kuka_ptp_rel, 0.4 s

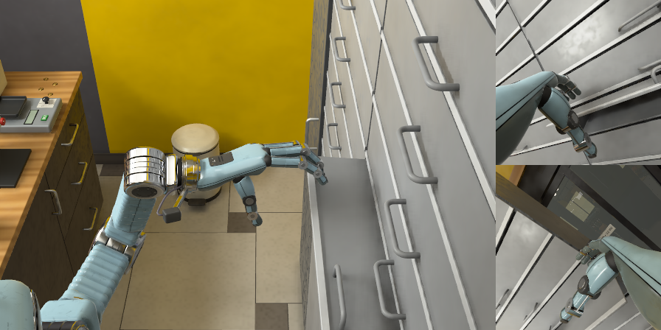R joints 60 65 14 132 -108 80 -46, 406 -128 1763, 23 97 4, 97 -22 -7, 108, tips 16 23 126, 25 155 127, 7 155 127, -11 156 122, -28 156 103. L joints 6 70 59 129 66 -85 37, 387 425 1626, 55 -7 -83, -81 -26 -52, 108, tips 16 -23 126, 25 -155 127, 7 -155 127, -11 -156 122, -28 -156 103. Torso joints 709. Camera 342 -381 2363, -2 77 -64, 100 1 -1

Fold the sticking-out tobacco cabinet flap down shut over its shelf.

R: PTP_REL {A1 0.05, A2 0.00, A3 -0.04, A4 0.01, A5 -0.02, A6 0.01, A7 0.04}
L: PTP_REL {A1 -2.31, A2 0.48, A3 -1.93, A4 -0.01, A5 -0.48, A6 1.50, A7 -8.86}
